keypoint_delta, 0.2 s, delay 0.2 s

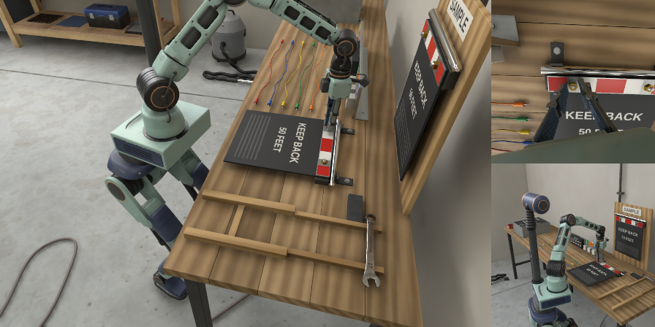R 282 694 964, 0 100 -1, 5 -1 -100, 27. Base. Camera 750, -1 67 74, 100 1 0

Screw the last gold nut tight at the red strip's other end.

R498499500482500495520500505 B500500500
